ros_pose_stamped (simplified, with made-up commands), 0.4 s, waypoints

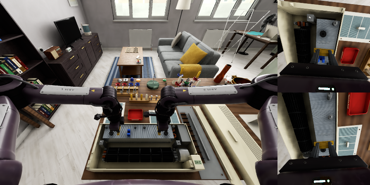R 391 -127 184, 0 -1 -100, 100 0 0, 29. L 391 127 183, 0 1 -100, 100 0 0, 29. Base. Head 0 45. Camera 137 0 754, 70 0 -71, 0 -100 0
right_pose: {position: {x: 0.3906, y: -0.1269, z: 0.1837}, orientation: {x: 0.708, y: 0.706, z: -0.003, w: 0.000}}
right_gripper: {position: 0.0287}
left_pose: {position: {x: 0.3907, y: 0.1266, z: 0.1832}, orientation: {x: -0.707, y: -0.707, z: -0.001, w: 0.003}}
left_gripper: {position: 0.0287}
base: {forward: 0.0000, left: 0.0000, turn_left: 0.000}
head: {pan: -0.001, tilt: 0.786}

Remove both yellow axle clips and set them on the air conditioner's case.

right_pose: {position: {x: 0.3976, y: -0.1216, z: 0.1577}, orientation: {x: 0.704, y: 0.710, z: 0.000, w: -0.001}}
right_gripper: {position: 0.0000}
left_pose: {position: {x: 0.3976, y: 0.1220, z: 0.1579}, orientation: {x: -0.707, y: -0.707, z: 0.001, w: 0.001}}
left_gripper: {position: 0.0000}
base: {forward: 0.0001, left: -0.0002, turn_left: 0.000}
head: {pan: 0.004, tilt: 0.786}
